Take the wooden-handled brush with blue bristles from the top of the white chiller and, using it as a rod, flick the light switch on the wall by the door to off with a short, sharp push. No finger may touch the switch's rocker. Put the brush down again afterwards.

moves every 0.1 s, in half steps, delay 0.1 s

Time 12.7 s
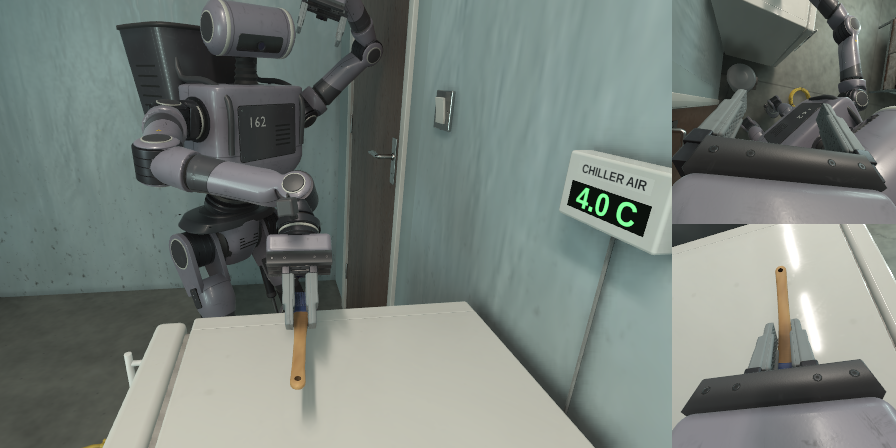C520 R488578370510565425401500486021e417537437 L486473538483582445404473489094e525476614

R520436569500462500500
R520442574500462500500
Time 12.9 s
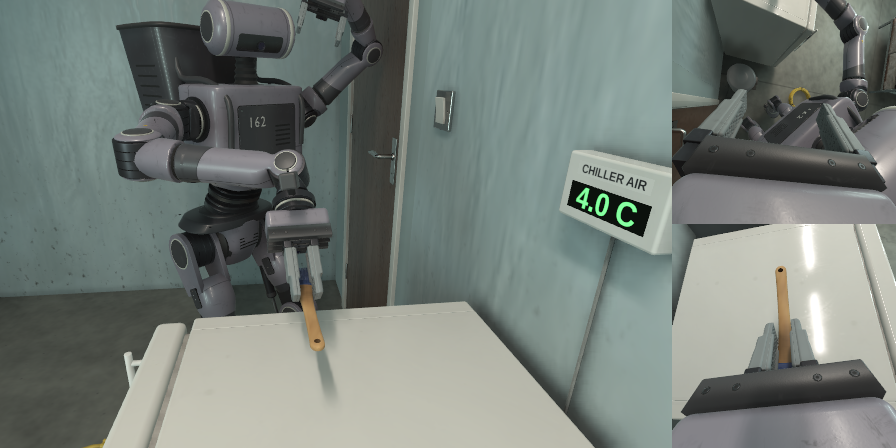C520 R490571377521565427404500472021e410534435 L486473538483582445404473489094e525476614

R521446576500460500500e456472493
R522448577500460500500e461476496
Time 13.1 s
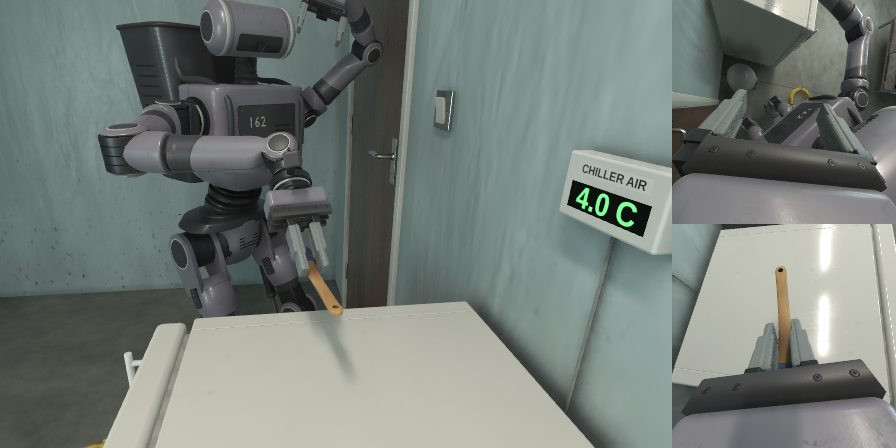C520 R492565385531565430409500459021e405532434 L486473538483582445404473489094e525476614

R521448579500460500500
R521450579500462500500
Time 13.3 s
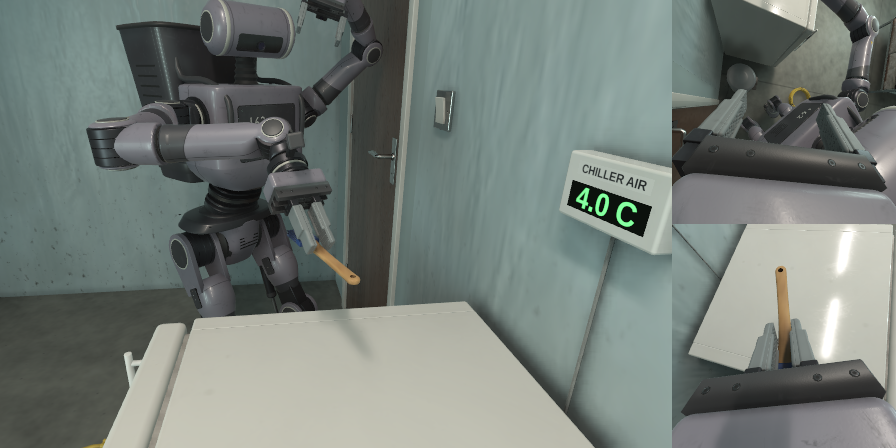C520 R494559394541565436416500446021e401529433 L486473538483582445404473489094e525476614

R520450581502462501500
R520448581502460501500
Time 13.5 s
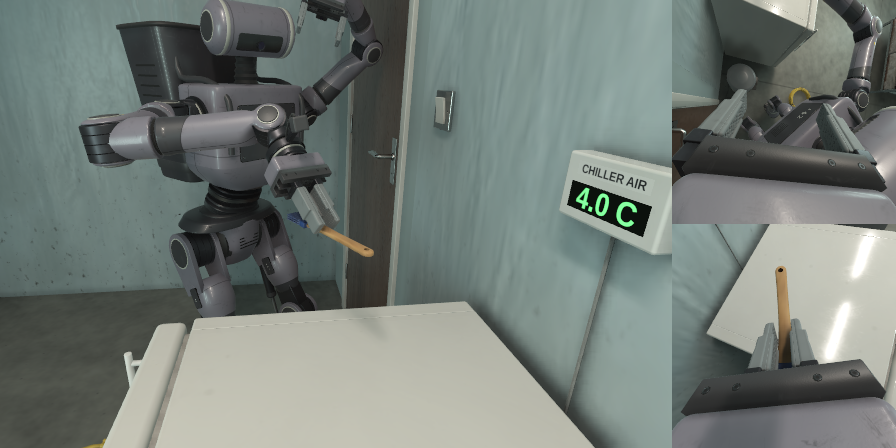C520 R496554402549565442424499435021e398527433 L486473538483582445404473489094e525476614

R519450580500460500500
R519450580501462498500
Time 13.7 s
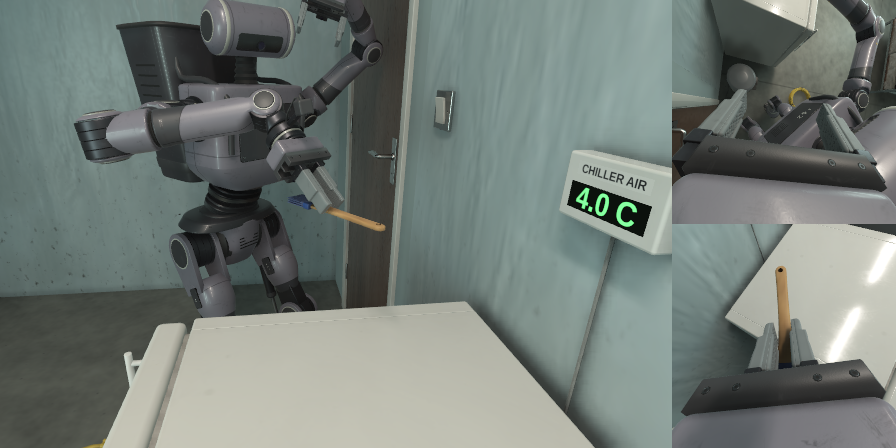C520 R499548411557565450435499424021e397526433 L486473538483582445404473489094e525476614

R519450580501462498500
R518448582500462500500e502478501
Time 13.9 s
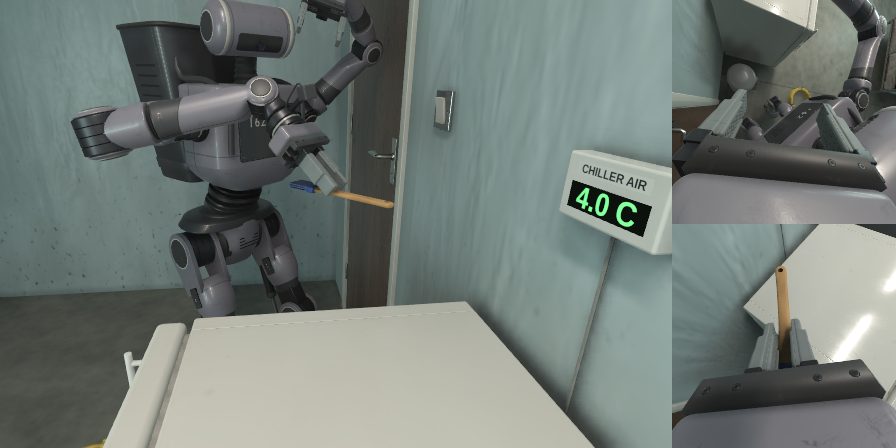C520 R500543420564565459446500416021e396524433 L486473538483582445404473489094e525476614

R517448583500460500500e506478501
R515448582500460500500e511482502
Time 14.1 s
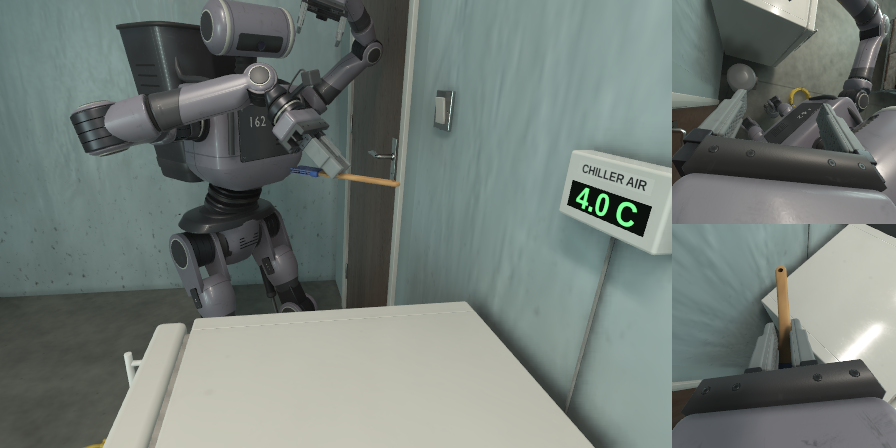C520 R502537428569565468458500409021e396522433 L486473538483582445404473489094e525476614

R516450581500462500500e515482502
R516450581500462500500e521480503
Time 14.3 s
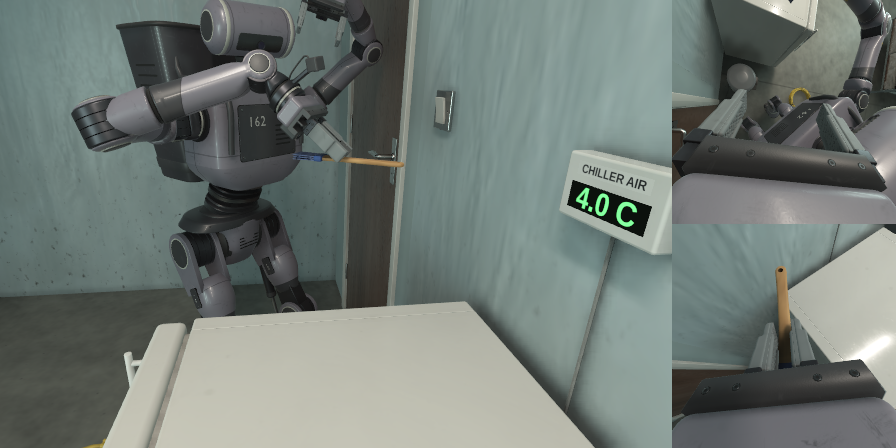C520 R504532437573565479472500404021e397520433 L486473538483582445404473489094e525476614

R515448582500462500500
R515448582500462500500
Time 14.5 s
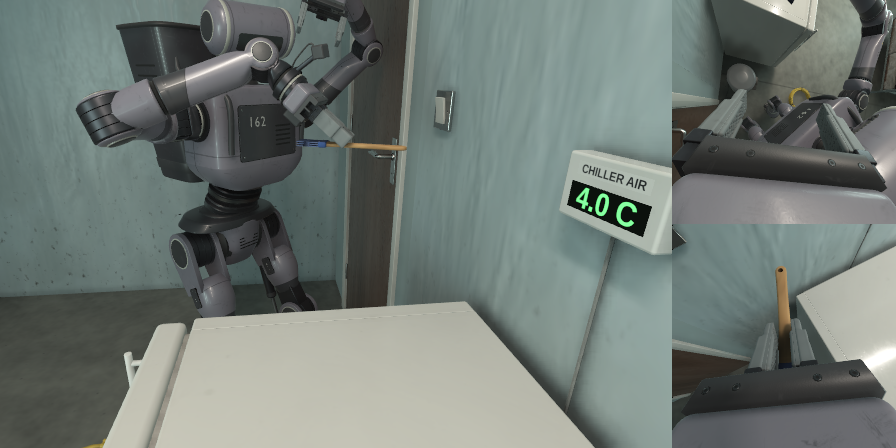C520 R506527446575565489486500401021e399518434 L486473538483582445404473489094e525476614

R518450582500462500500
R523450585502462501500
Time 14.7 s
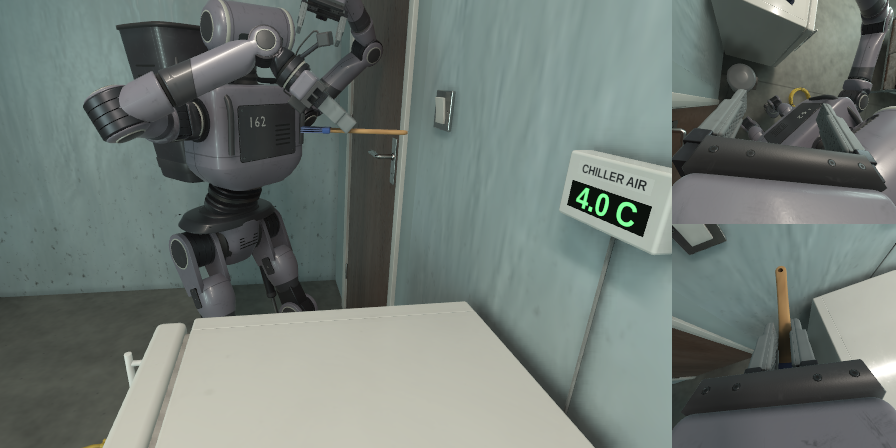C520 R507521455576565500500499400021e402516434 L486473538483582445404473489094e525476614

R531448587502466501500
R540450583500476500500
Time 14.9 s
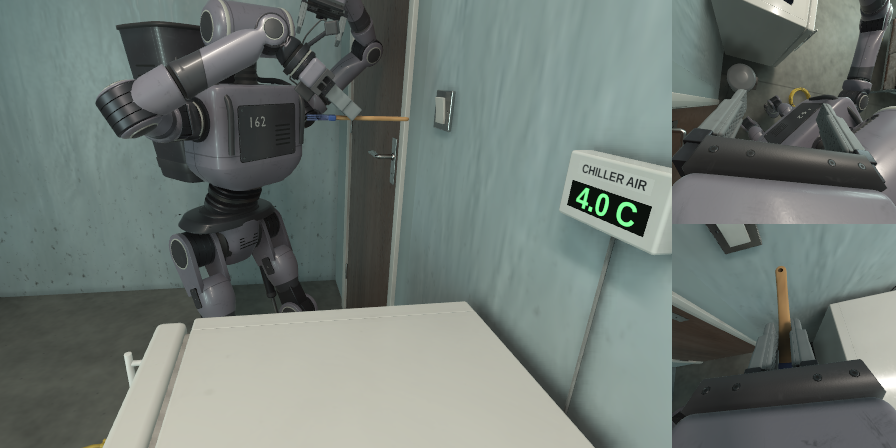C520 R510515464575566511514500401021e408514435 L486473538483582445404473489094e525476614

R548456573501488498500
R547472550501496498500
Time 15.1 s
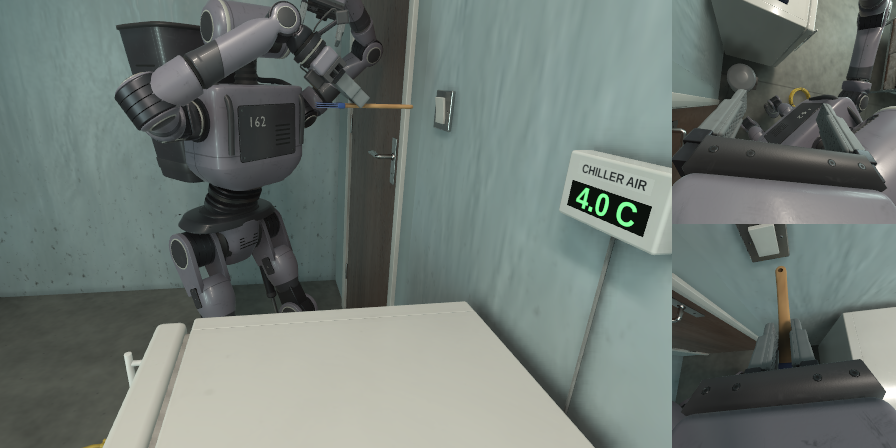C520 R515510473574566516522500402021e415511437 L486473538483582445404473489094e525476614

R541488526
R523496508
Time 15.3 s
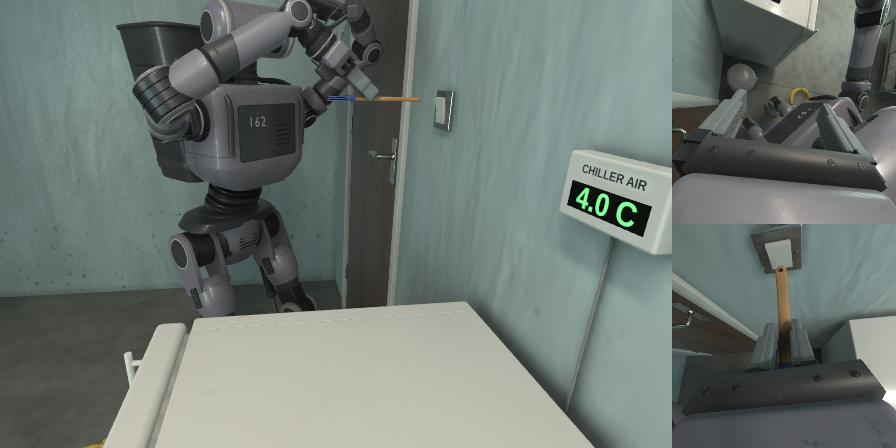C520 R520508478574565517523500403021e422508440 L486473538483582445404473489094e525476614

R508498502
hold
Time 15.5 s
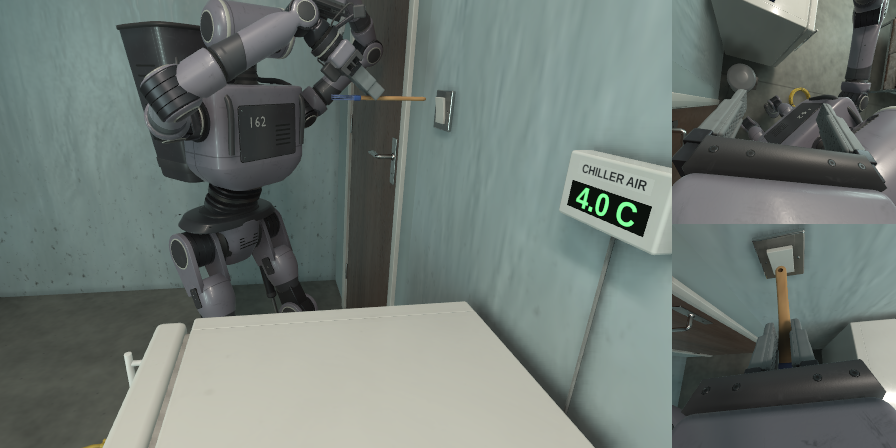C520 R522508478574565517522500403021e424507441 L486473538483582445404473489094e525476614

hold
R551512508
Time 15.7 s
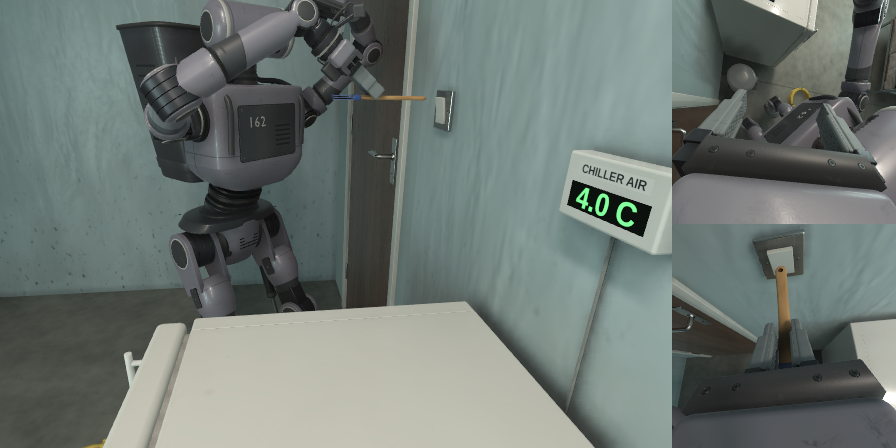C520 R522507478574565517522500403021e424507442 L486473538483582445404473489094e525476614

R586518515
R525508505
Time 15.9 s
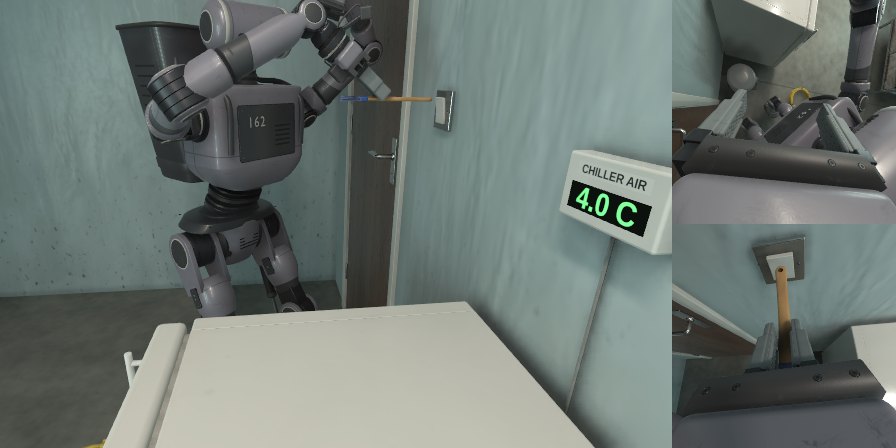C520 R528509479574565517523500403021e427507443 L486473538483582445404473489094e525476614

R438486488e448494475
R433484485
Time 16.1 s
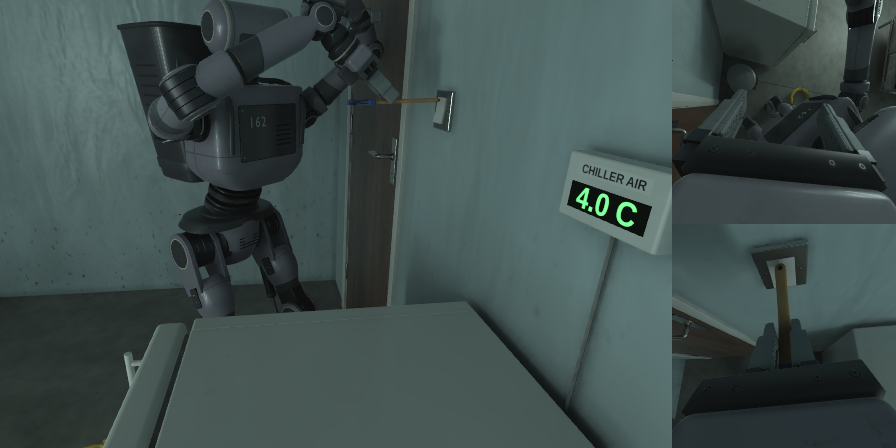C520 R528509479574565517522500402020e431507445 L487473538483582445404473489094e525476614

R471494495
hold
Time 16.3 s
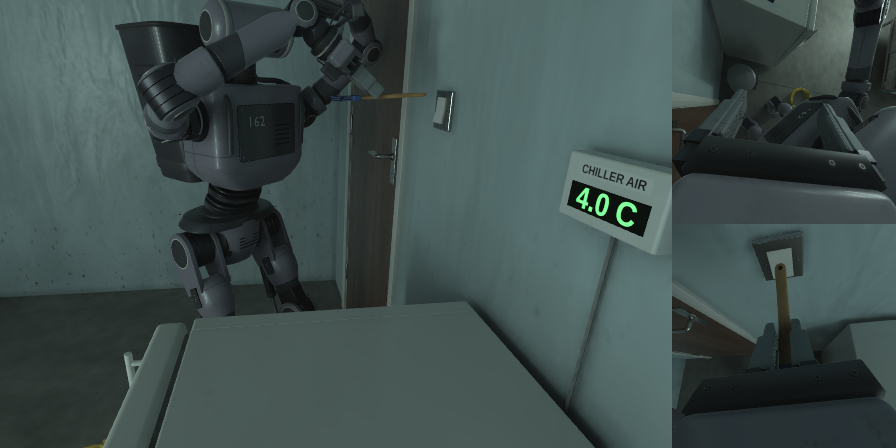C520 R521507478575564517522500403020e424506441 L485473538483582445404473489094e525476615

R503502502
R497500498
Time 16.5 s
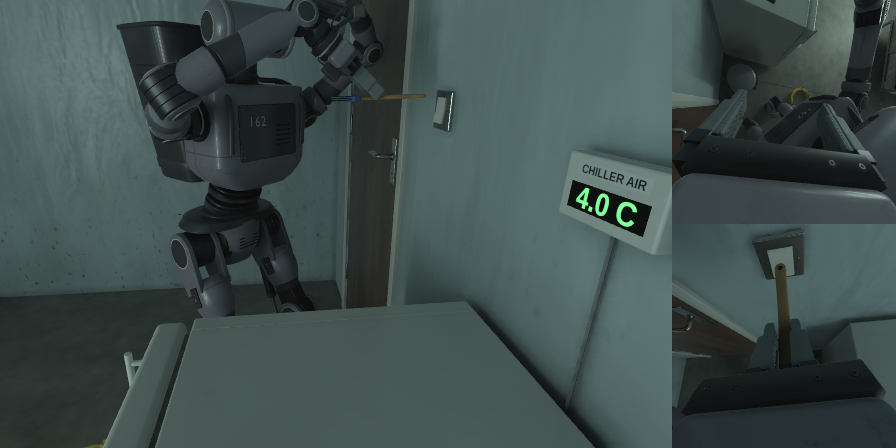C520 R522508478574565517522500403020e424506441 L486473538483582445404473489094e525476615

R484504491
R472510480
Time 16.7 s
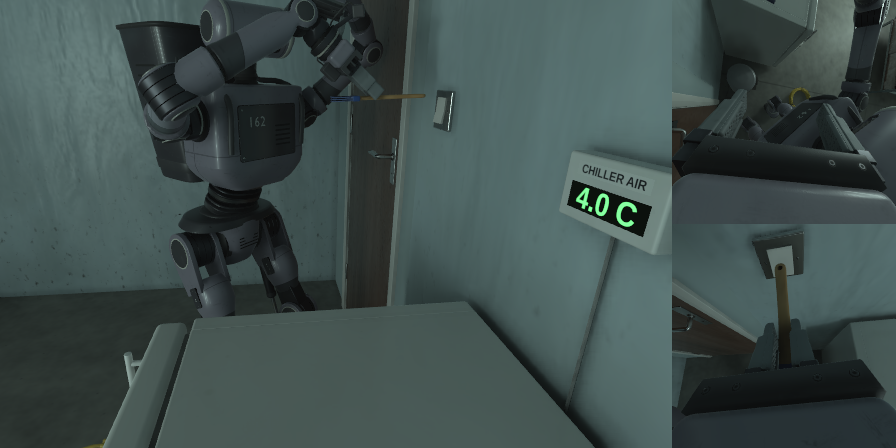C520 R521508478574565517522500403020e424506441 L486473538483582445404473489094e525476614

R463524456500506500500
R460538433500514500500
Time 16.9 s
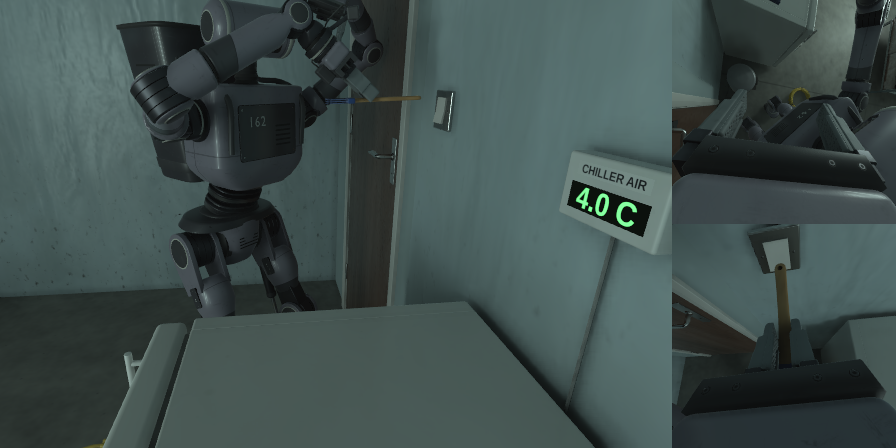C520 R518509475574565517522500402020e421508440 L486473538483582445404473489094e525476614

R465548420501524503500
R473550418501532503500
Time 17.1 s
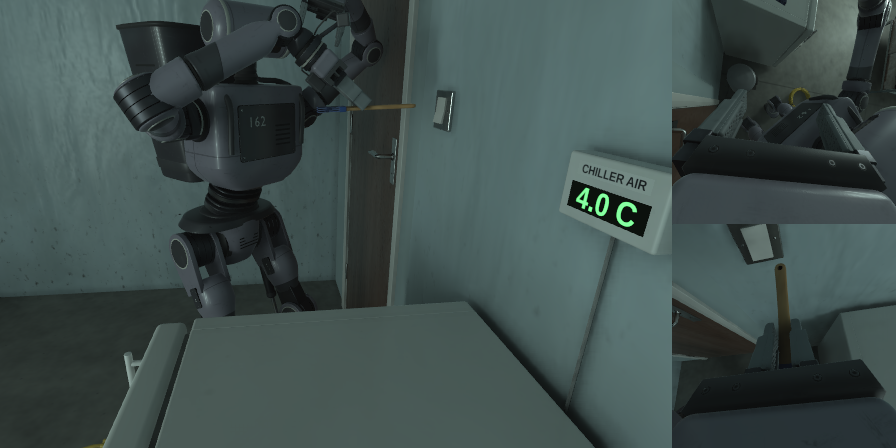C520 R513514467575565512515500401020e415511437 L486473538483582445404473489094e525476614

R480548419499536502500
R481546420500538500500
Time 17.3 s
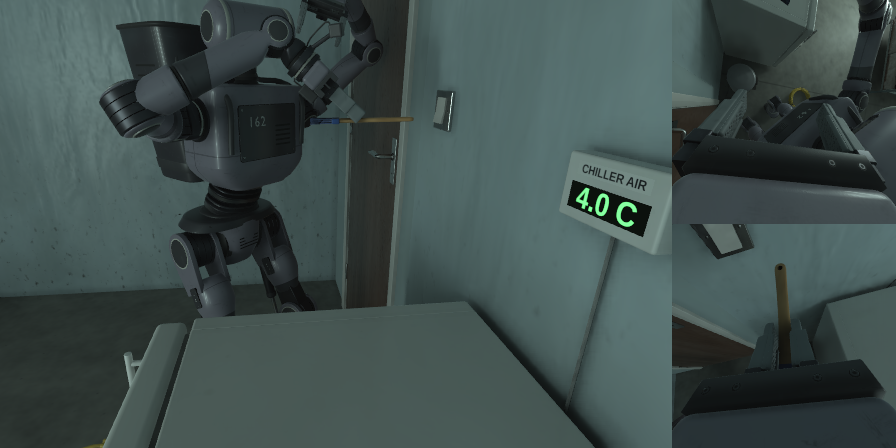C520 R511519458575566503503501400020e409514435 L486473538483582445404473489094e525476614

R482548423500538500500
R485546422500538500500
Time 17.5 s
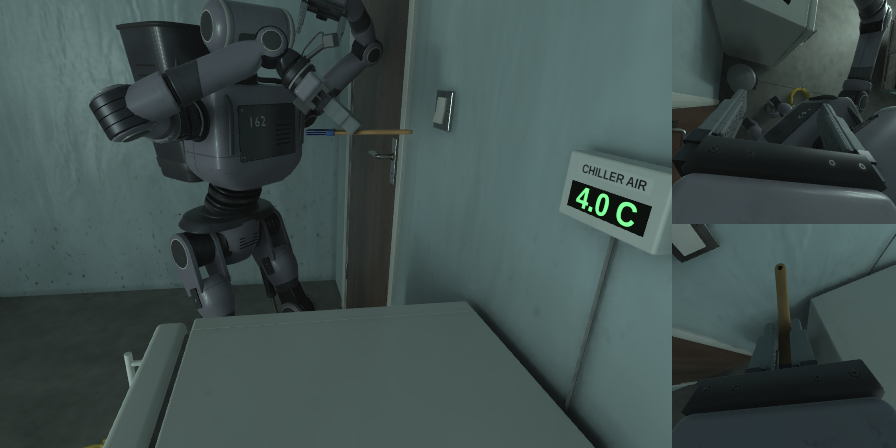C520 R509524450575566492489501401020e405516434 L486473538483582445404473489094e525476614

R485546422501538503500
R483546421501538503500
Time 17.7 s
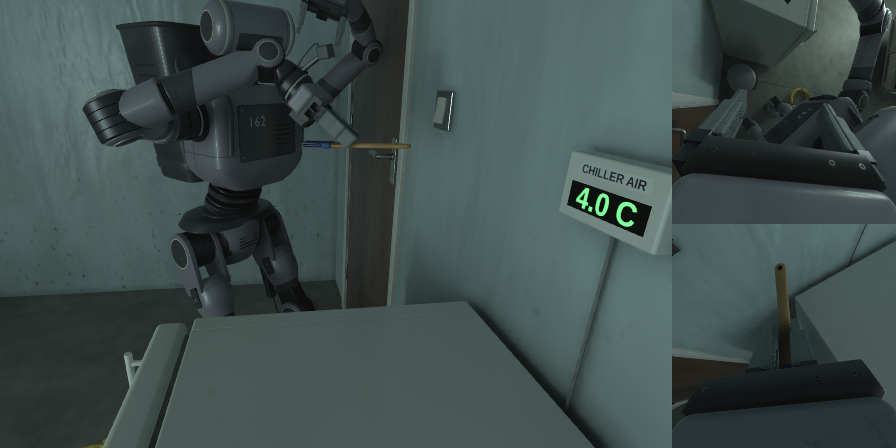C520 R507529441573566482475501403020e402518434 L486473538483582445404473489094e525476614

R482548423500538500500
R482546423500538500500e485510498
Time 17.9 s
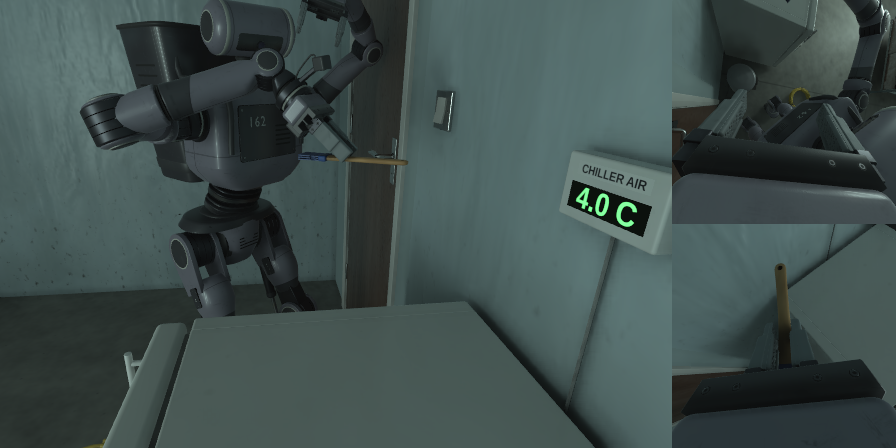C520 R505534433569566472461501408020e400519434 L486473538483582445404473489094e525476614

R482546423500538500500
R482544423500538500500
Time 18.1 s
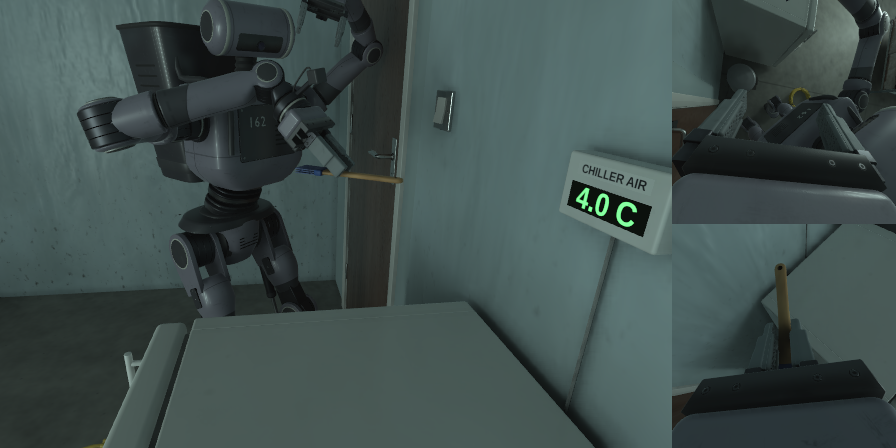C520 R503539425565566462449501414020e399521433 L486473538483582445404473489094e525476614

R479548424502538501500
R479548424501538503500
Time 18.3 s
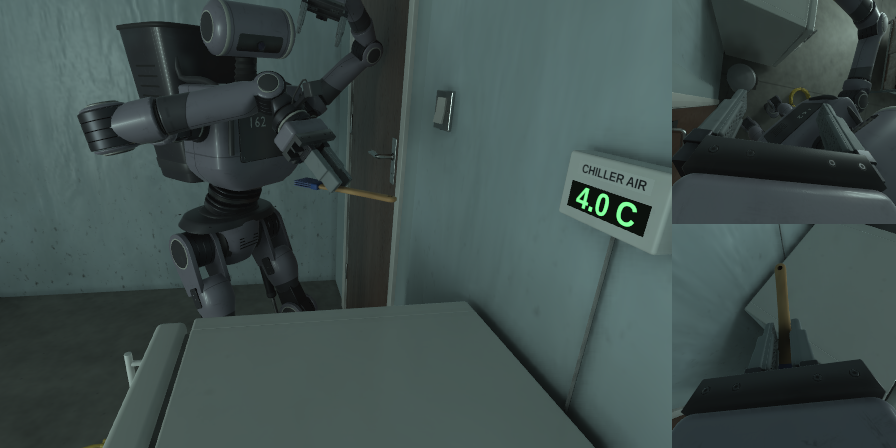C520 R501544416559566454437501422020e399522433 L486473538483582445404473489094e525476614

R480548426499538502500
R480546426500538500500
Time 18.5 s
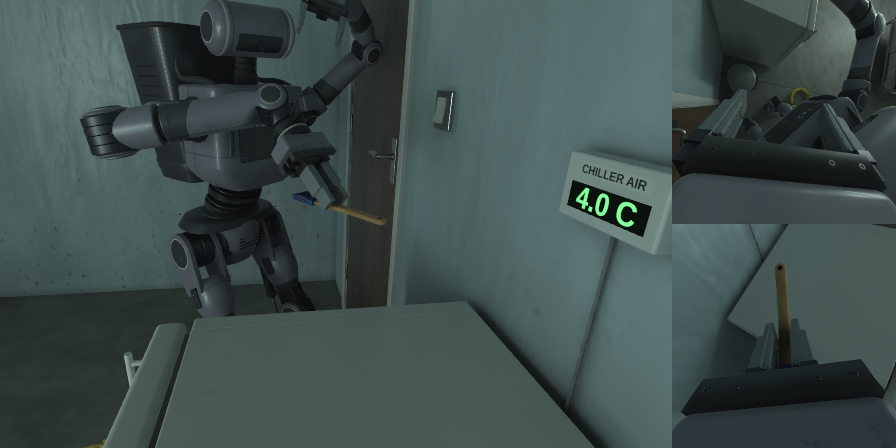C520 R499550408551567446427501432020e399524433 L486473538483582445404473489094e525476614

R480546426502538501500
R478546425502536501500
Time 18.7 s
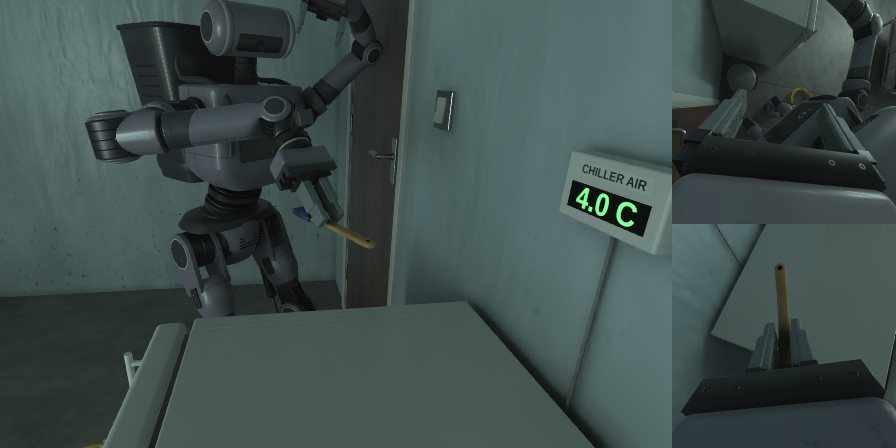C520 R497555400543567439418501443020e401526433 L486473538483582445404473489094e525476614

R479546428500536500500e524508502
R479548428499538502500
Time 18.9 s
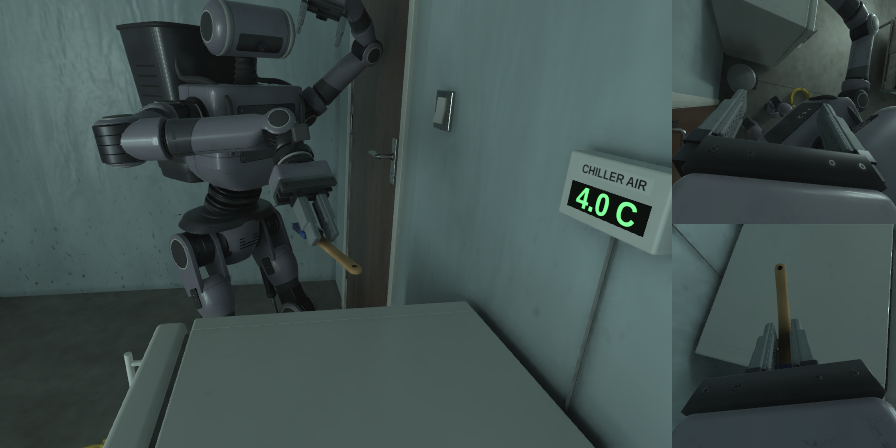C520 R495560392534568435411501455020e403527433 L486473538483582445404473489094e525476614

R480548431499538502500
R479552432500538500500
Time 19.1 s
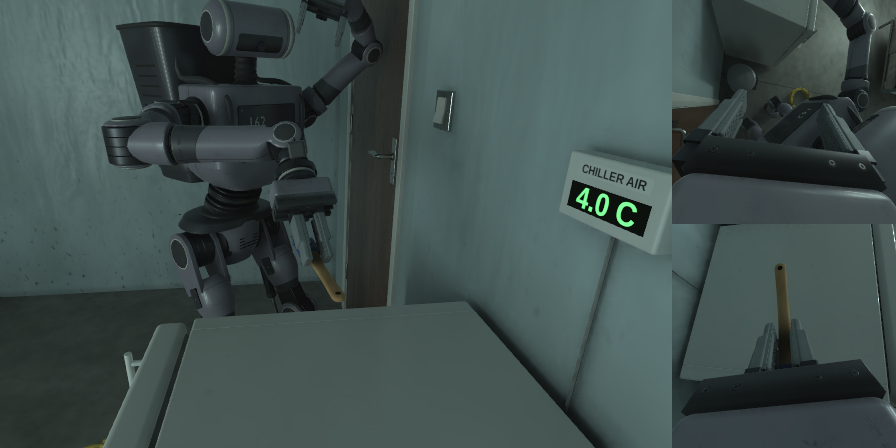C520 R492565384524568430405500468020e407528434 L486473538483582445404473489094e525476614

R479558432500538500500
R478564434502536501500
